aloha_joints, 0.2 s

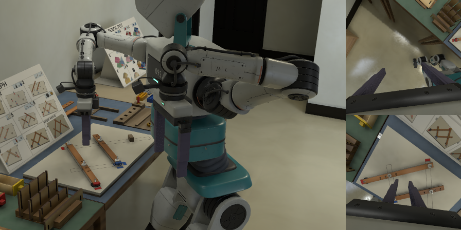R joints 96 60 -102 134 86 -82 93, 327 -219 102, 1 1 -100, -34 -94 -1, 36. L joints 25 120 -3 120 126 -96 24, 282 403 321, 0 0 -100, 0 -100 0, 128. Torso joints 343. Base. Camera 777 1488 942, -38 -84 -39, -91 40 4
[0.434, 2.087, -0.047, 2.088, 2.193, -1.680, 0.427, 1.00, 1.668, 1.054, -1.787, 2.336, 1.507, -1.429, 1.629, 0.28, 0.343, 0.000, 0.000, 0.000]

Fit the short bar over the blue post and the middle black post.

[0.436, 2.083, -0.056, 2.097, 2.185, -1.673, 0.431, 1.00, 1.654, 1.291, -1.789, 2.367, 1.486, -1.452, 1.313, 0.28, 0.347, 0.000, 0.000, 0.000]
